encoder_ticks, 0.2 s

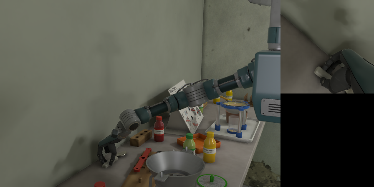R joints 66 2 -89 54 37 -55 62, 677 103 11, 0 -1 -100, 99 10 0, 15, tips 15 32 124, 23 62 125, 6 61 125, -10 40 59, -21 39 54. Torso joints 731. Base. Camera 14 1013 540, 47 -86 -20, -88 -48 -1
2804,2073,1040,2659,2472,1422,2751,15,15,32,124,23,62,125,6,61,125,-10,40,59,-21,39,54,731,0,0,2048

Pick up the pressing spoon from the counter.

2816,2083,1048,2685,2477,1401,2750,0,18,61,112,21,49,120,6,45,118,-10,41,58,-21,40,52,731,0,0,2048
